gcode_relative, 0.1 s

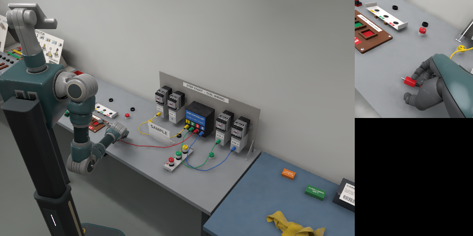R 395 -92 26, 3 39 -92, 100 -7 0, 19, tips 15 23 124, 15 70 125, 6 44 74, -10 40 66, -22 39 59. Base. Camera -897 -792 1255, 77 20 -61, 23 -97 -2

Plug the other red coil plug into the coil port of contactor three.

G91 G1 X2.2 Y0.7 Z-0.9 A0.0 B0.2 C-0.9 S19.2
